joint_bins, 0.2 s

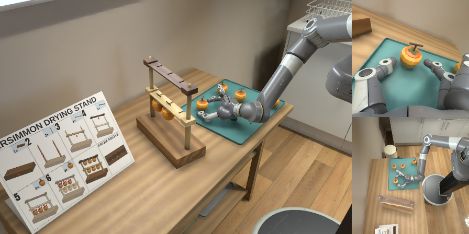R joints 37 108 37 101 -4 -84 48, 661 105 834, 94 11 -33, 21 -94 27, 71, tips 0 -48 176, 30 125 157, 0 46 178, -30 124 157. Torso joints 976. Camera -125 995 1622, 61 -54 -58, -66 -75 1

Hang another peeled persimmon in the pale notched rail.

128 125 125 128 123 131 130 120 128 128 128 128 128 128 128 128 128 128 128 128 128
